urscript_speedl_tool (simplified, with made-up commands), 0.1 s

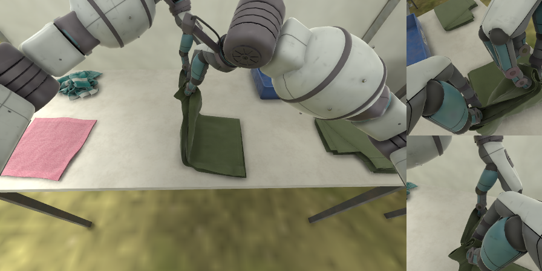R -42 291 412, -47 88 0, 0 0 100, 0, tips 20 47 152, 25 69 154, 9 56 79. L -47 312 527, -30 94 -18, -95 -29 7, 0, tips 23 -53 152, 29 -70 154, 6 -67 153. Base. Head 0 52. Camera 536, 0 78 62, 100 0 0

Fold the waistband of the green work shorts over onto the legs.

right: speedl(in_tool([-0.056, 0.000, 0.004, 0.03, 0.13, 0.02]), a=5)
right: rq_move(255)
right: set_thumb([0.000, 0.000, 0.000])
right: set_index([0.000, 0.000, 0.000])
right: set_middle([0.000, 0.000, 0.000])
left: speedl(in_tool([-0.005, -0.050, 0.014, -0.13, 0.01, -0.03]), a=5)
left: rq_move(255)
left: set_thumb([0.000, 0.000, 0.000])
left: set_index([0.000, 0.000, 0.000])
left: set_middle([0.000, 0.000, 0.000])
set_base([0.000, 0.000, 0.00])
set_head([0.00, 0.00])
